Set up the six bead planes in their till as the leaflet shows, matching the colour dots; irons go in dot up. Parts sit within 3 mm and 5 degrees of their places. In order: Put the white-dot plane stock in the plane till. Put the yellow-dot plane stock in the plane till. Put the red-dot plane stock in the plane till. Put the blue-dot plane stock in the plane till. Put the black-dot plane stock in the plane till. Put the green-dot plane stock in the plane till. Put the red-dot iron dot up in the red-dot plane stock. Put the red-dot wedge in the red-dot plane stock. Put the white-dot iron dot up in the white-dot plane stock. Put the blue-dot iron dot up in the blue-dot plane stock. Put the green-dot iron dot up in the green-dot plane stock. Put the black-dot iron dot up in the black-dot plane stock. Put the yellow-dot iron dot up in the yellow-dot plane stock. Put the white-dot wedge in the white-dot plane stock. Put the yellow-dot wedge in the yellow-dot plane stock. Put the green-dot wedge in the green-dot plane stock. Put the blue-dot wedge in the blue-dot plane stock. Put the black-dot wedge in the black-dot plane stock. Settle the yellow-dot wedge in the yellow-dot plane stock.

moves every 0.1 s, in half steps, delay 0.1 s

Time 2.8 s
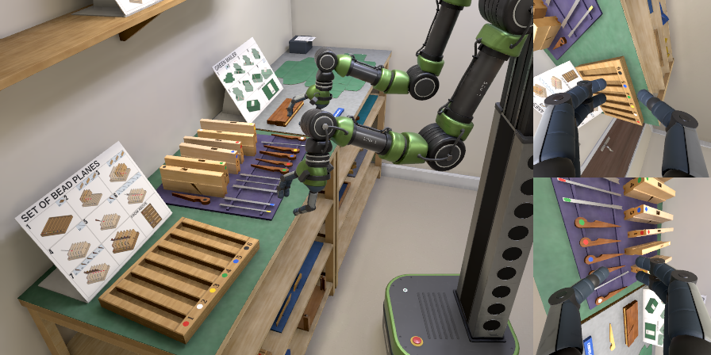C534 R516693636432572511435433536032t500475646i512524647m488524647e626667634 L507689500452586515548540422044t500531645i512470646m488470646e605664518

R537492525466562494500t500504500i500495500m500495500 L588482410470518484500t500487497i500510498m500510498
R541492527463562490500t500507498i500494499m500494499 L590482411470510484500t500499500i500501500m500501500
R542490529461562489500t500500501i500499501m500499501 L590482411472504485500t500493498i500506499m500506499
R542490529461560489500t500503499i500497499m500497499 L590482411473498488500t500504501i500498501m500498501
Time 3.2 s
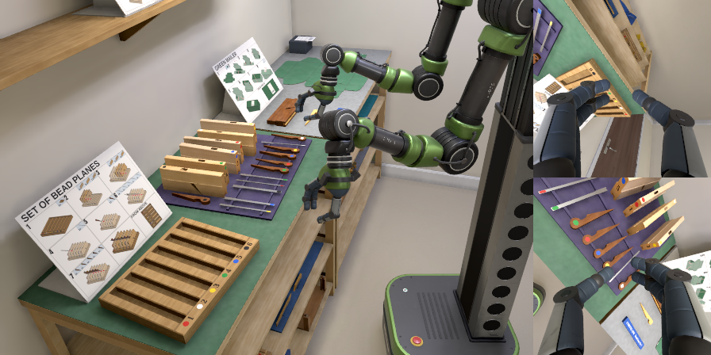C534 R523691641441578519454448572021t500481644i512519646m488519646e629668634 L523686484461592503544521413033t500525644i512475646m488475646e613666517

R541490531461560489500t500510497i500492498m500492498 L586484413473496488500i500499501m500499501
R543490532459558489500t500501500i500499500m500499500 L583486416474492489500
R545490533459558489500t500497502i500502501m500502501 L569488428478492490500t500502501
R545490533459558489500 L555492444484494491500
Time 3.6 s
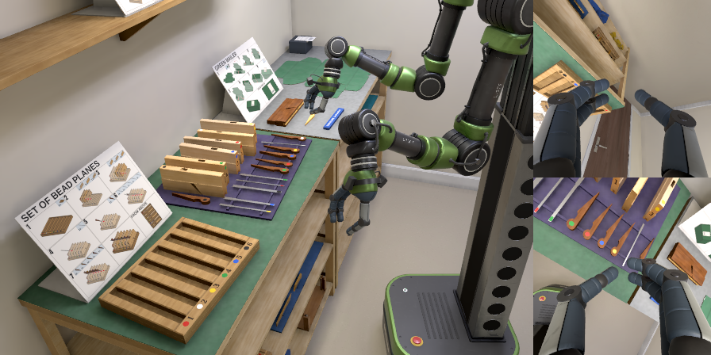C534 R531690647454587518482471594017t500483644i512517646m488517646e632668636 L537684468468594488548505412036t500527645i512474647m488474647e620668517

R543490532461558489500 L534494467489496495500
R541492531463558490500 L518498484
R534494526468550493500t500499500
R528494521476538496500
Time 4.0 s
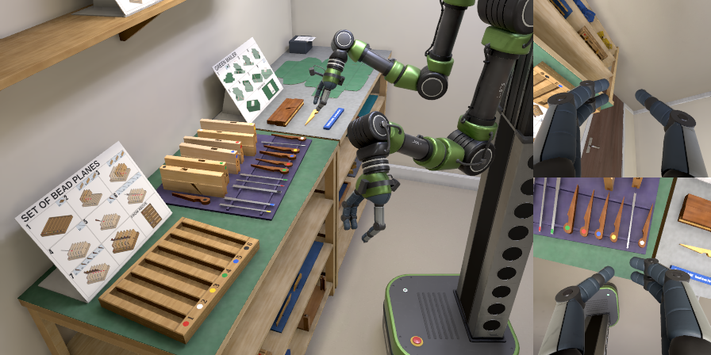C534 R538689652465593511515494599022t500480646i512519647m488519647e636668636 L541683464470594483549500413036t500527646i512474647m488474647e622668517

R519496513486524498500
hold
R504498502498504499500
hold
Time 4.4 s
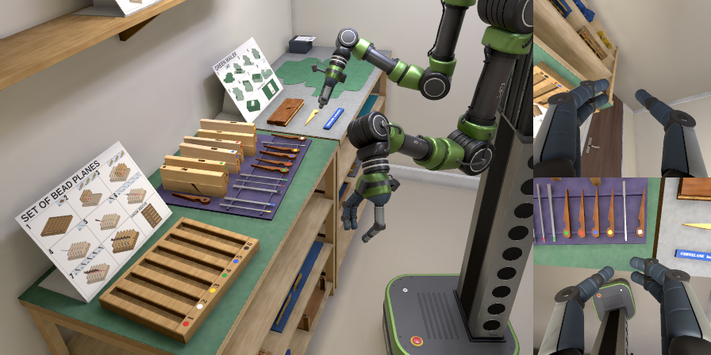C534 R540688653467594509525500597022t500480646i512519647m488519647e637669636 L541683464470594483549500413036t500527646i512474647m488474647e622668517

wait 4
R504498502 L504498502
hold
hold
hold
L503498499 B501500498
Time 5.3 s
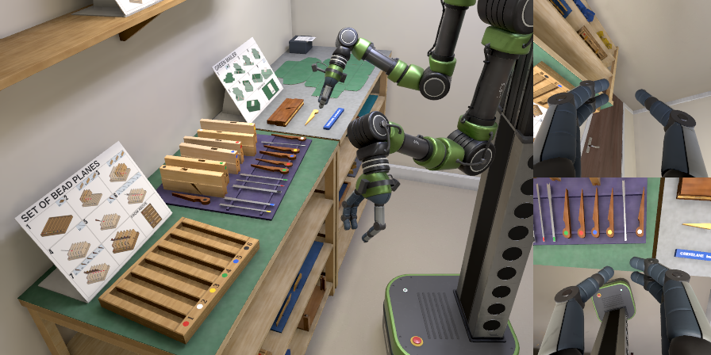C534 R540688654467594509525500597022t500480646i512519647m488519647e637669636 L541683464470594483549500413036t500527646i512474647m488474647e622668517

B504502492
B509504482
R500500500 B514506470
B519508459
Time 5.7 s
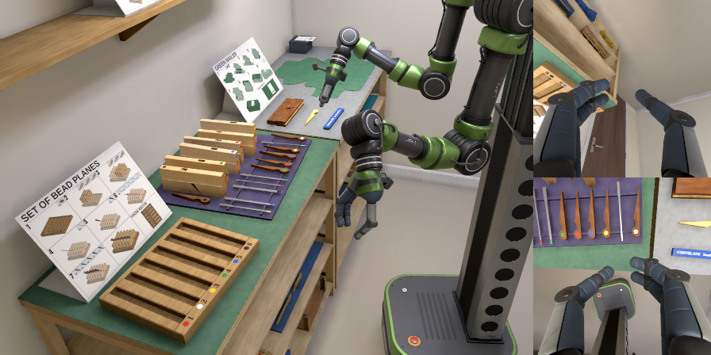C534 R541688658467594510530500595022t500480646i512519647m488519647e637669636 L533683469469594484545500411036t500527646i512474647m488474647e616668518

L497500501 B524510450
B529512442
B532513434
B535513428
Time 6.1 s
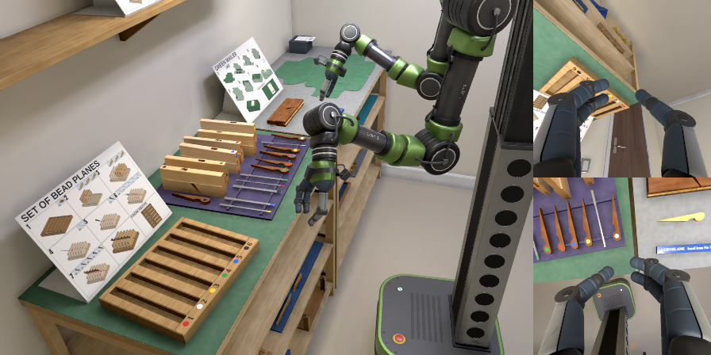C534 R544688674470594516546500589022t500480646i512519647m488519647e635669635 L504683488467594490529500404036t500527646i512474647m488474647e594668523

B537513424
B539514421
R504500502 B539515419
B539515419
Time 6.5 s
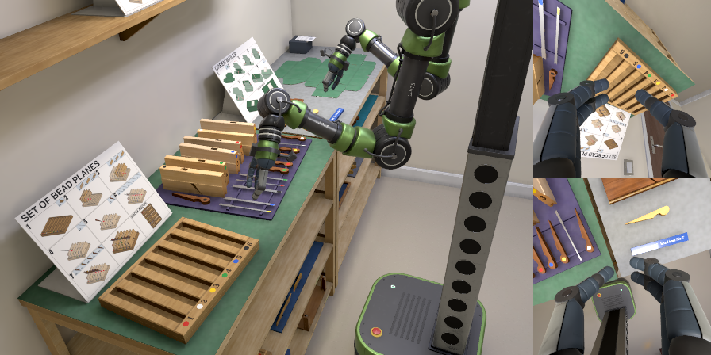C534 R553688694474594522565500576022t500480646i512519647m488519647e632669636 L471683523466594498506500400036t500527646i512474647m488474647e567668536

B538514421
B536514425
B534513431
B531512437
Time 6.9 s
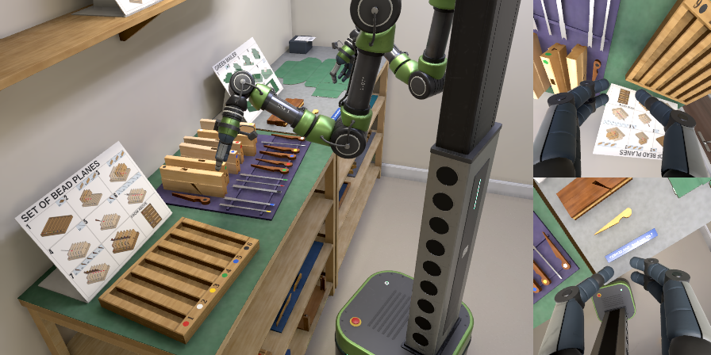C534 R565688711480594527580500560022t500480646i512519647m488519647e630669636 L448683562466594505484500401036t500527646i512474647m488474647e544668553

B527510445
B522509454
B517507464
B512505474
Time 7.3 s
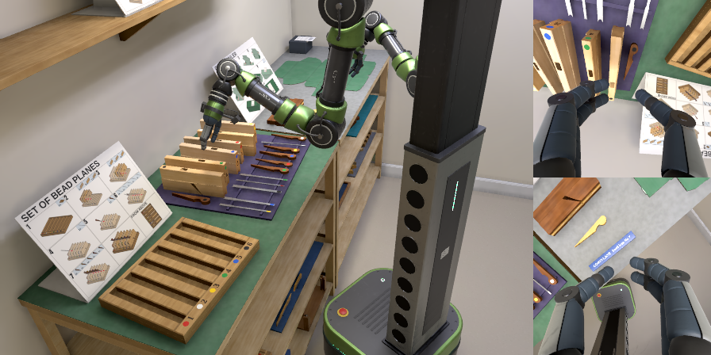C534 R575689720484594530588500548022t500480646i512519647m488519647e629669637 L438683590467594510470500405036t500527646i512474647m488474647e532668567

B506503485
hold
hold
hold
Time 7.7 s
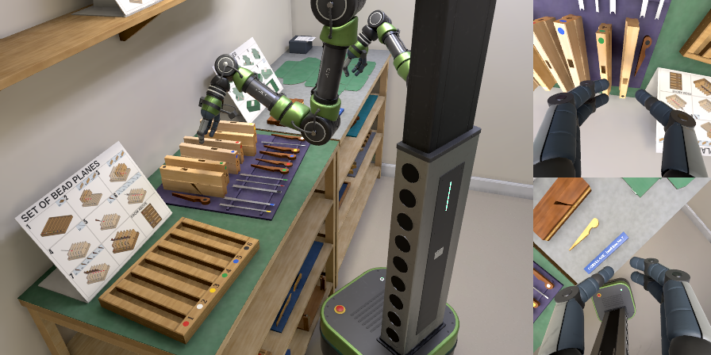C534 R578688721485594531589500545022t500480646i512519647m488519647e629669637 L437683594467594511468500405036t500527646i512474647m488474647e531668570

hold
hold
L497508521508484508500t500499500i500501500m500501500
L496518540519466517500
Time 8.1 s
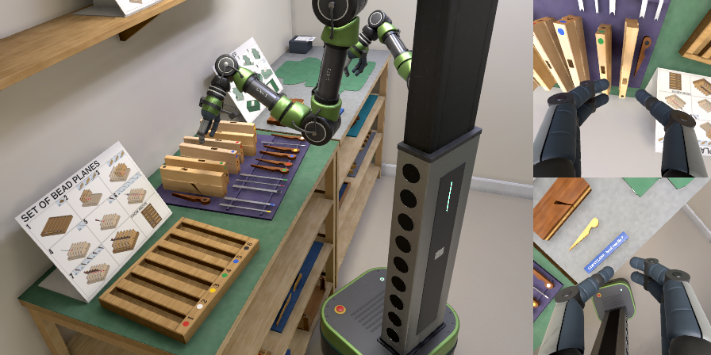C534 R578688721485594530589500545022t500480646i512519647m488519647e629669637 L437683595467594511468500405036t500527646i512474647m488474647e530668570

L496528559533448525500
L494534569542438529500
L494536574551434529500
L494534574554432526500
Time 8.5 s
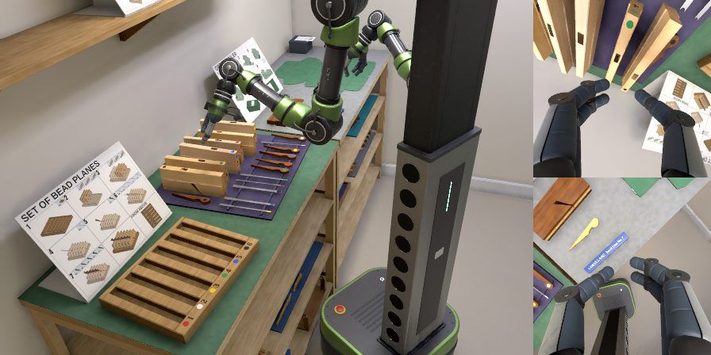C534 R578688721485594531589500545022t500480646i512519647m488519647e629669637 L435688606449585515498517401034t500526646i512475647m488475647e532668570

L495532572559430519500
L494530569563430510500
L494528567565432502500
L495524566564432493500
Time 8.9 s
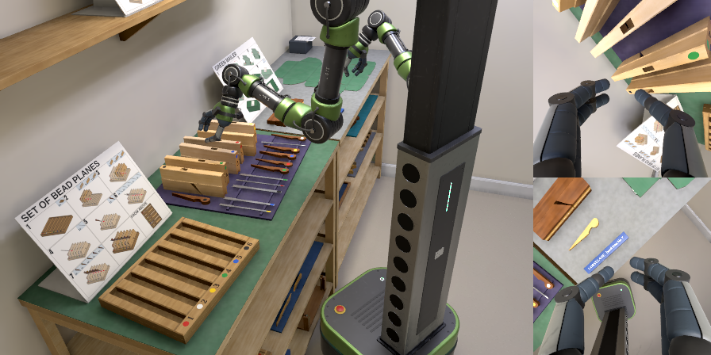C534 R578688722485594530589500545022t500480646i512519647m488519647e629669637 L433695620432571518538555425034t500526646i512475647m488475647e531668573

L498522565564434484500
L499518563563434475500
L499514561558434467500
L499510561554434462500
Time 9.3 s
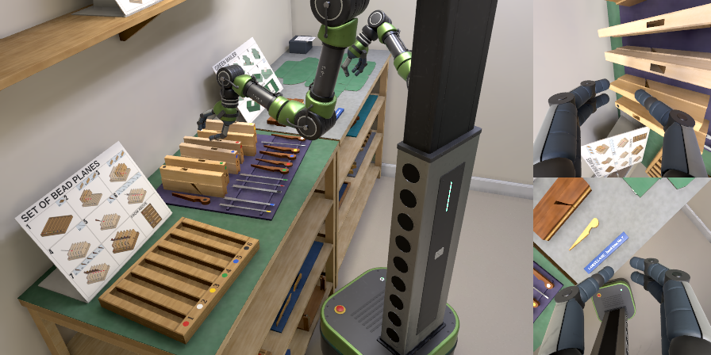C534 R578688721485594530589500545022t500480646i512519647m488519647e629669637 L433698631432572517564569465034t500526646i512475647m488475647e527667576

L499508561547432457500
L501506562542430453500
L501502562535428450500
L504502561528428447500
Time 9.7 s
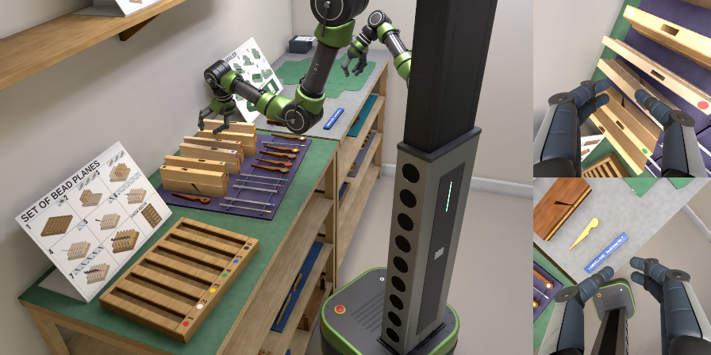C534 R578688721485594530589500545022t500480646i512519647m488519647e629669637 L433701644449585512585548522034t500526646i512475647m488475647e515662584

L504502561519426447500
L504500561513424447500
L506500562507422450500
L508502562503420453500
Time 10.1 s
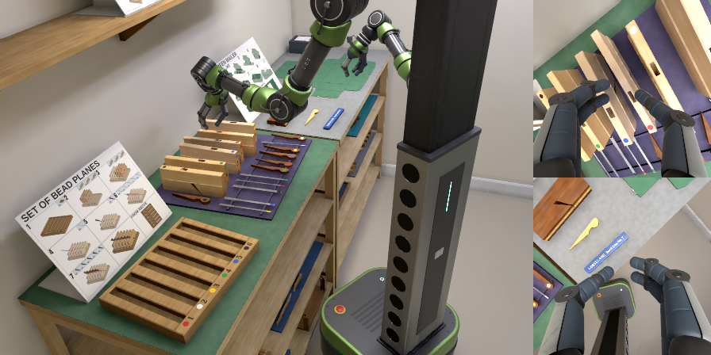C534 R578688721485594530589500545022t500480646i512519647m488519647e629669637 L434702655476597502575517563034t500526646i512475647m488475647e504655592

L508506562501420463500
L507512558499424471500
L507530544499440482500
L505546528501458492500
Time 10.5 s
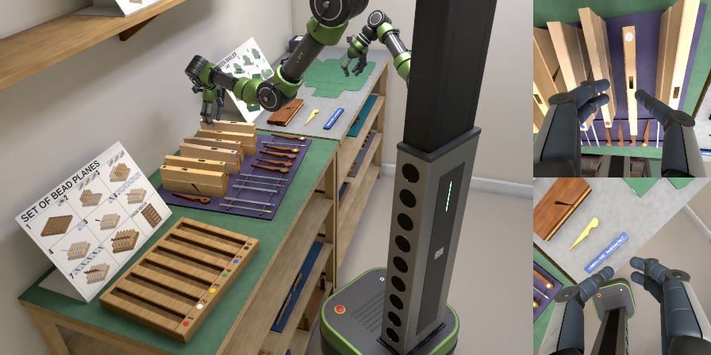C534 R578688721485594530589500545022t500480646i512519647m488519647e629669637 L435704665497600495541506591034t500526646i512475647m488475647e498650598

L503540512501478498500
hold
hold
hold
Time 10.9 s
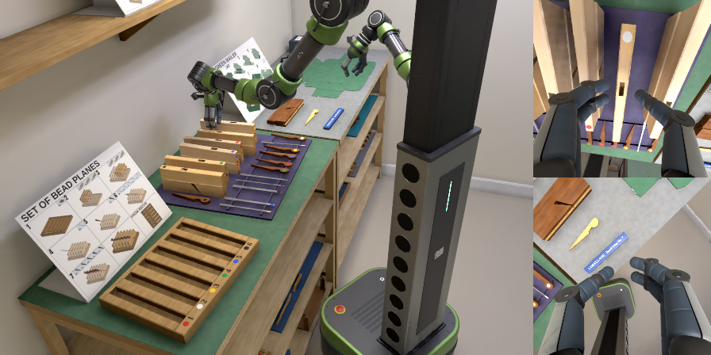C534 R578688721485594530589500545022t500480646i512519647m488519647e629669637 L436710667499600495532505595034t500526646i512475647m488475647e498650599

hold
L522510490
L540524485502500501500
L548534480
L541534481
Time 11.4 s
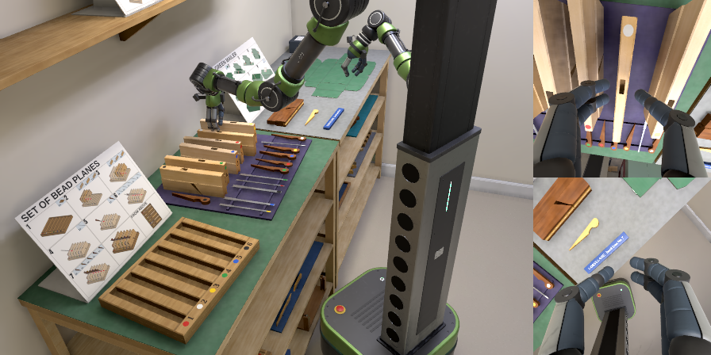C534 R578688722485594530589500545022t500480646i512519647m488519647e629669637 L440712665498600495532505595034t500526646i512475647m488475647e503653596

L525534487
L514534493
L505524498
hold
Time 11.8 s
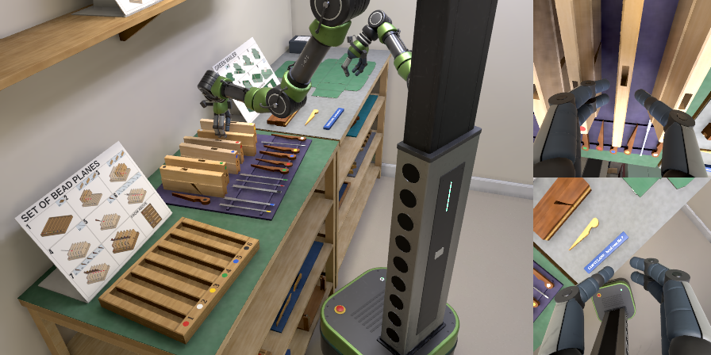C534 R578688721485594530589500545022t500480646i512519647m488519647e629669637 L444718663498600496532505595034t500526646i512475647m488475647e506655594

hold
hold
hold
Lt500495500i500505500m500505500
